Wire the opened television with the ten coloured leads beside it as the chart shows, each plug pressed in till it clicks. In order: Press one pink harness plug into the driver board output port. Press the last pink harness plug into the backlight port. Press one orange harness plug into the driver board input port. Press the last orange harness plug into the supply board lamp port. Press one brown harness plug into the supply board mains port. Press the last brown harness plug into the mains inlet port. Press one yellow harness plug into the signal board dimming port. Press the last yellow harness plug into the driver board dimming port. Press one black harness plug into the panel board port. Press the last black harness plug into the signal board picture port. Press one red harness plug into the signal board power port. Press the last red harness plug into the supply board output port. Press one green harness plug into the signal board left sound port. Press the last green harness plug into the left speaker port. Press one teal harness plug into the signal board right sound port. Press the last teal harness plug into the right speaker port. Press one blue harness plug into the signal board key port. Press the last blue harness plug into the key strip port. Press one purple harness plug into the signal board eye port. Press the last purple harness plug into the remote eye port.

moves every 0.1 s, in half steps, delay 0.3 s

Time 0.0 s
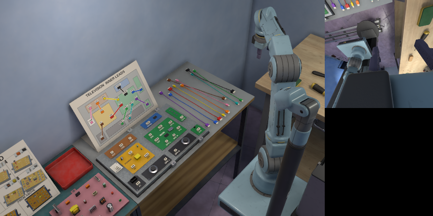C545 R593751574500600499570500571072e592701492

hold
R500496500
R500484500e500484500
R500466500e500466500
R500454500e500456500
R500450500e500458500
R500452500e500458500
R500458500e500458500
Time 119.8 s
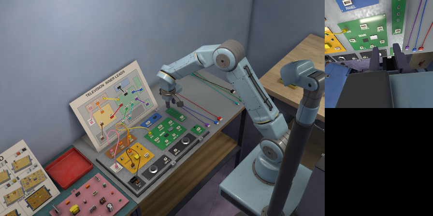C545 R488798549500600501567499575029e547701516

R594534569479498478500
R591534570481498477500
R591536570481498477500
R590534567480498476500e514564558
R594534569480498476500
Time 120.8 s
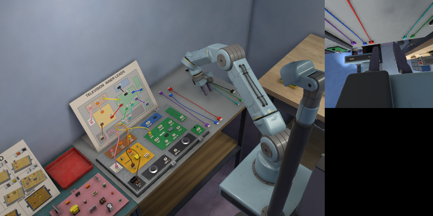C545 R538817586542584464565500576029e554729547

R569526552484498481500
R553518539488498486500
R535512526492498490500
R521506515497498493500
R509504505
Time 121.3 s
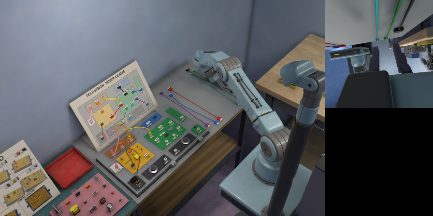C545 R561824603557566452564500577029e556755558

hold
R500500500
hold
R502502501
R507504497500502500500
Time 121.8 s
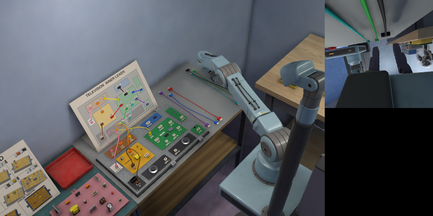C545 R566826607561562451563500578029e556763560

R511510493501504503500
R520518491
R522524490502502501500
R517524492502502501500
R511516497501502503500
R509510505
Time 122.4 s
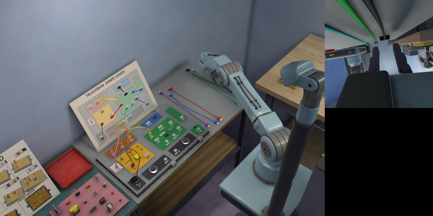C545 R569829606559563450564500577029e558761561

R507506507
R504506505
R502506504
R502506501
hold
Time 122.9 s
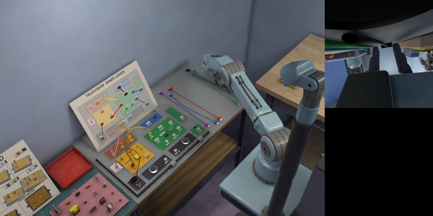C545 R572833606558564449565501576029e561762562

R500504500500500500471
hold
hold
hold
hold
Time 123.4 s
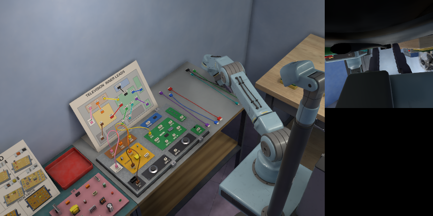C545 R572833606559564450565500576027e561763562

hold
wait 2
R498490499
R496472500
R493440507504500505500
R487418513510502511500
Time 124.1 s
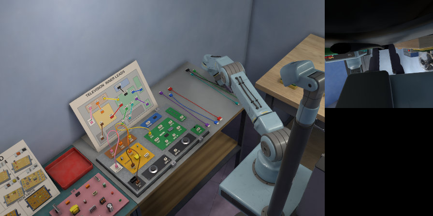C545 R572833606559564450565500576020e561763562

R483400520516502517500
R481400524516502519500
R477400526520502521500
R478404524520502521500e527434483
R477412526520502524500
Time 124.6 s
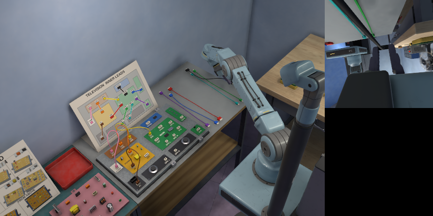C545 R570816609553571454566500575020e562750560

R480430525520502524500
R478446524520504521500
R483454520520504521500
R489460514521502522500
R495462509521502522500
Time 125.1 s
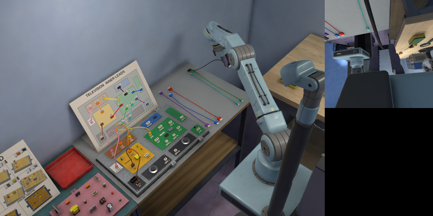C545 R564792616535588468567500574020e568733555

R496468502521502522500
R499472502521502522500
R500472500521502522500
R500472500519502519500
R500470500513502513500
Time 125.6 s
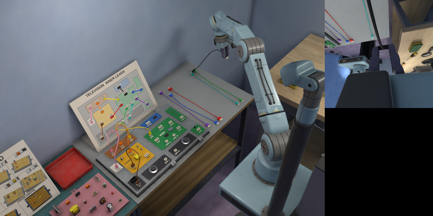C545 R561782619516598485569500573020e576720549

R500464500508502510500
R500456500
R500450500
R500448500
R501452498
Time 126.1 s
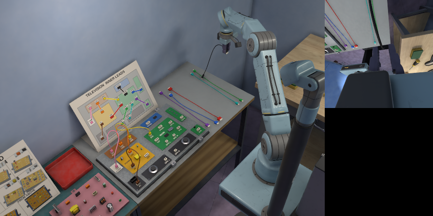C545 R561773619500600500570500572020e583709542

R501464498
R500478500
R500490500
hold
hold
